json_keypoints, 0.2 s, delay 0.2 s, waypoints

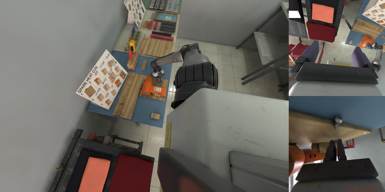R 101 -549 887, -40 55 -73, -81 -59 0, 8. L 454 119 1521, 0 0 -100, 0 -100 0, 94. Base. Head -80 69. Camera 170 -55 1710, 6 -36 -93, -98 -17 0
{"right": {"points": [149.7, -615.4, 974.9, 112.4, -541.1, 887.2, 89.9, -557.7, 887.1]}, "left": {"points": [453.9, 118.9, 1640.8, 453.9, 62.1, 1520.8, 453.9, 176.1, 1520.9]}, "base": [0.0, 0.0, 0.000], "head": [-1.396, 1.198]}

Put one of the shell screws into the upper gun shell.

{"right": {"points": [135.8, -563.5, 1040.8, 104.9, -514.6, 934.9, 83.4, -527.4, 938.3]}, "left": {"points": [453.5, 118.3, 1640.2, 453.5, 61.4, 1520.2, 453.5, 175.4, 1520.3]}, "base": [-0.1, 0.0, 0.000], "head": [-1.394, 1.198]}
